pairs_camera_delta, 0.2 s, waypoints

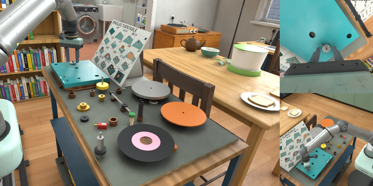R -373 -184 1142, -8 89 44, -99 -14 9, 42. Base. Camera 1249, 8 -89 -44

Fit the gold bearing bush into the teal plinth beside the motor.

position x=+8 y=-21 z=-20 rotation rx=-0.2 ry=+1.6 rz=+0.8 | base forward=+0 left=+0 turn_left=+0.0
